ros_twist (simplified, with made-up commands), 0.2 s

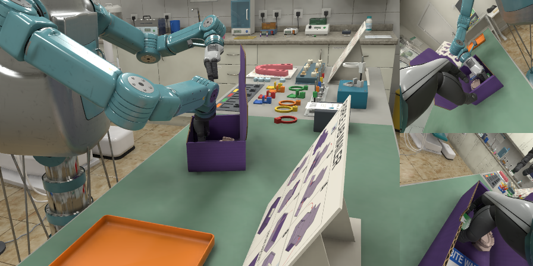R 427 52 857, 0 0 -100, 5 100 0, 39, tips 15 10 124, 15 83 125, 6 44 67. L 460 186 1010, 0 -21 -98, -2 98 -21, 20, tips 15 -22 125, 15 -72 125, 7 -44 74. Base. Camera 468 -1057 1300, -4 94 -34, 100 3 -5

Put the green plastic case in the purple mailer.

right_twist: {linear: {x: 0.000, y: 0.000, z: 0.009}, angular: {x: 0.00, y: 0.00, z: 0.00}}
right_gripper: {position: 0.048}
right_thumb: {thumb_x: 0.002, thumb_y: -0.005, thumb_z: 0.000}
right_index: {index_x: 0.003, index_y: 0.011, index_z: 0.001}
right_middle: {middle_x: 0.000, middle_y: 0.001, middle_z: 0.018}
left_twist: {linear: {x: 0.002, y: -0.002, z: 0.002}, angular: {x: 0.00, y: 0.00, z: 0.00}}
left_gripper: {position: 0.020}
left_thumb: {thumb_x: 0.000, thumb_y: 0.000, thumb_z: 0.000}
left_index: {index_x: 0.000, index_y: 0.000, index_z: 0.000}
left_middle: {middle_x: 0.000, middle_y: 0.000, middle_z: 0.000}
cmd_vel: {linear: {x: 0.000, y: 0.000}, angular: {z: 0.00}}
